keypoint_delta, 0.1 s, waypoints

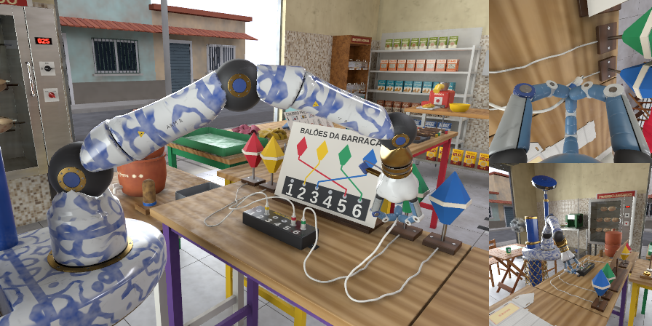R 369 351 758, 27 90 33, 96 -28 -1, 2, tips 0 -10 132, 6 3 130, -8 6 132. Base. Camera 1278, 0 27 96, 100 -1 0

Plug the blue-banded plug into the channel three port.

R476454543482514459472518470t500504497i498499499m505496496 B500500500
